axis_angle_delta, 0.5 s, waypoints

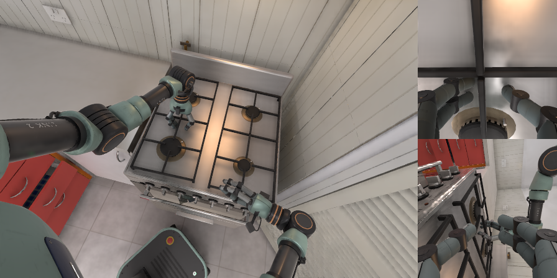R 421 54 113, -28 95 -16, -1 17 99, 28, tips 0 -23 146, 12 21 147, -12 22 147. L 495 388 23, -18 -9 -98, 52 -85 -1, 35, tips 0 27 146, 12 -24 146, -12 -26 146. Camera 238 7 725, 38 31 -87, 73 -68 7

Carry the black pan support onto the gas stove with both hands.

right position: 0.1 0.1 0.0; rotation: -0.96 0.29 0.00 0.1; gripper: 2.8; thumb: 0.0 0.0 0.0; index: 0.0 0.0 0.0; middle: 0.0 0.0 0.0
left position: -0.4 -0.1 3.1; rotation: -0.18 0.91 0.37 0.2; gripper: 3.8; thumb: 0.0 0.0 0.0; index: 0.0 -0.4 0.1; middle: 0.0 -0.1 0.0
